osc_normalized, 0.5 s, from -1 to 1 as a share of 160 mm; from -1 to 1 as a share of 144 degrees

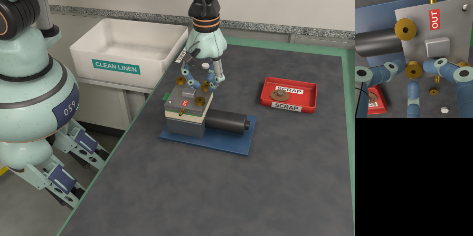R 489 -16 141, 1 0 -100, -71 70 -1, 30, tips 0 -23 146, 20 12 146, -20 11 146. Base. Camera 595 -674 603, -21 73 -66, 97 23 -6

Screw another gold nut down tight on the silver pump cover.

[-0.001, 0.000, -0.034, 0.000, 0.001, 0.082, 0.56, 0.000, 0.000, 0.000, 0.010, -0.004, 0.007, 0.000, 0.000, 0.000, 0.000, 0.000, 0.000]
